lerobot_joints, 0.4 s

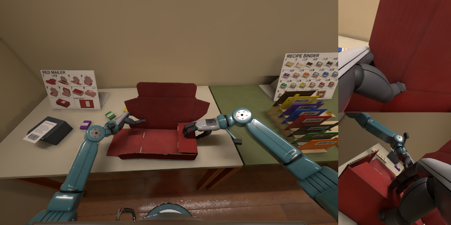R joints 34 39 -38 94 105 -62 -71, 431 -107 74, 1 46 -89, 3 89 46, 46, tips 15 17 124, 21 77 125, 4 78 125. L joints 11 14 -3 98 65 -48 18, 519 131 84, 13 -88 -45, -99 -12 -6, 0, tips 19 -42 122, 21 -53 126, 4 -54 125. Torso joints 331. Base. Head 0 48. Camera 137 -1 565, 67 0 -74, 0 -100 0
{"right_j1.pos": 33.7, "right_j2.pos": 39.0, "right_j3.pos": -38.3, "right_j4.pos": 93.6, "right_j5.pos": 104.8, "right_j6.pos": -62.2, "right_j7.pos": -70.6, "right_grip.pos": 47, "right_thumb_x.pos": 14.7, "right_thumb_y.pos": 16.9, "right_thumb_z.pos": 123.8, "right_index_x.pos": 20.9, "right_index_y.pos": 76.8, "right_index_z.pos": 125.5, "right_middle_x.pos": 3.8, "right_middle_y.pos": 78.1, "right_middle_z.pos": 125.4, "left_j1.pos": 11.1, "left_j2.pos": 14.2, "left_j3.pos": -2.7, "left_j4.pos": 98.1, "left_j5.pos": 65.2, "left_j6.pos": -48.2, "left_j7.pos": 17.6, "left_grip.pos": 0, "left_thumb_x.pos": 19.4, "left_thumb_y.pos": -42.0, "left_thumb_z.pos": 122.5, "left_index_x.pos": 21.4, "left_index_y.pos": -52.7, "left_index_z.pos": 126.3, "left_middle_x.pos": 3.6, "left_middle_y.pos": -53.6, "left_middle_z.pos": 125.0, "t1.pos": 330.7, "forward.pos": 0.0, "left.pos": 0.0, "turn_left.pos": 0.0, "pan.pos": 0.0, "tilt.pos": 48.0}

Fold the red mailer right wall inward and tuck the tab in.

{"right_j1.pos": 31.6, "right_j2.pos": 38.2, "right_j3.pos": -35.5, "right_j4.pos": 91.4, "right_j5.pos": 109.8, "right_j6.pos": -63.3, "right_j7.pos": -75.8, "right_grip.pos": 43, "right_thumb_x.pos": 15.3, "right_thumb_y.pos": 20.0, "right_thumb_z.pos": 124.8, "right_index_x.pos": 20.9, "right_index_y.pos": 76.9, "right_index_z.pos": 125.6, "right_middle_x.pos": 5.0, "right_middle_y.pos": 75.9, "right_middle_z.pos": 126.7, "left_j1.pos": 11.6, "left_j2.pos": 14.1, "left_j3.pos": -3.2, "left_j4.pos": 95.8, "left_j5.pos": 64.8, "left_j6.pos": -48.4, "left_j7.pos": 16.9, "left_grip.pos": 0, "left_thumb_x.pos": 20.2, "left_thumb_y.pos": -73.3, "left_thumb_z.pos": 104.7, "left_index_x.pos": 18.4, "left_index_y.pos": -24.3, "left_index_z.pos": 111.5, "left_middle_x.pos": 5.0, "left_middle_y.pos": -40.9, "left_middle_z.pos": 118.2, "t1.pos": 330.1, "forward.pos": 0.0, "left.pos": -0.1, "turn_left.pos": 0.0, "pan.pos": -0.2, "tilt.pos": 48.0}
